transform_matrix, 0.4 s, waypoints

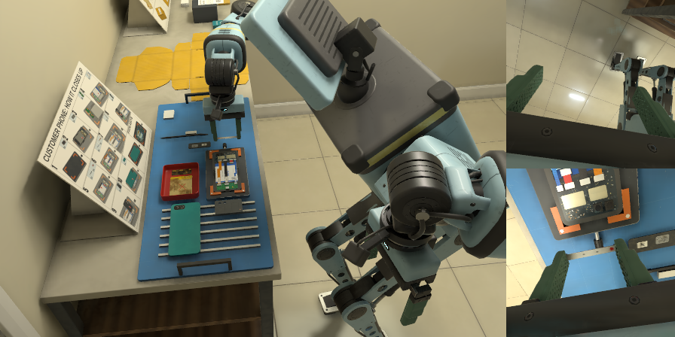R 396 -253 880, 0 0 -100, 98 -18 0, 57. L 279 425 1067, 0 0 -100, 0 -100 0, 110. Base. Camera 557 737 1662, -17 -72 -68, -96 27 -4
right matrix: 0.181 0.983 -0.002 0.396 0.983 -0.181 0.001 -0.253 0.001 -0.003 -1.000 0.880; gripper: 0.057
left matrix: 1.000 -0.001 0.000 0.279 -0.001 -1.000 0.001 0.425 0.000 -0.001 -1.000 1.067; gripper: 0.110
base: 0.000 0.000 0.000

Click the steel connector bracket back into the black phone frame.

right matrix: 0.181 0.983 -0.002 0.414 0.983 -0.181 0.003 -0.188 0.003 -0.003 -1.000 0.877; gripper: 0.045
left matrix: 1.000 0.000 0.000 0.279 0.000 -1.000 0.001 0.425 0.000 -0.001 -1.000 1.067
